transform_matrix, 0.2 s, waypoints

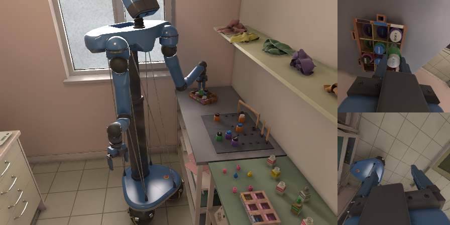R 336 -470 992, 5 -5 -100, 0 -100 5, 94. L 50 665 996, 0 0 -100, -28 -96 0, 35. Base. Camera 1309 -1026 1947, -61 61 -50, 71 70 -2
right matrix: 0.999 -0.001 0.051 0.336 0.001 -0.999 -0.048 -0.470 0.051 0.048 -0.998 0.992; gripper: 0.094
left matrix: 0.961 -0.277 0.000 0.050 -0.277 -0.961 0.001 0.665 -0.001 -0.001 -1.000 0.996; gripper: 0.035
base: 0.000 0.000 0.000

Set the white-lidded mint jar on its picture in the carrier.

left matrix: 0.962 -0.273 0.000 0.050 -0.273 -0.962 0.002 0.665 -0.001 -0.001 -1.000 0.987; gripper: 0.000
